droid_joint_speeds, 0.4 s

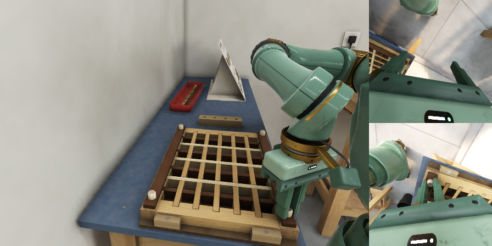R joints 114 -2 -96 79 -112 103 -54, 502 77 46, 0 1 -100, 98 20 0, 15. L joints 129 52 -71 127 -107 140 -149, 356 207 221, 0 0 -100, 0 100 0, 110. Torso joints 195. Base. Camera 742 349 361, -16 -89 -42, -98 18 0

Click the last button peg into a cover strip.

[0.01, 0.00, 0.00, 0.00, 0.01, 0.01, 0.00, 0.75, 0.00, 0.00, 0.00, 0.00, 0.00, 0.00, 0.00, 0.00, 0.001, 0.000, 0.000, 0.000]
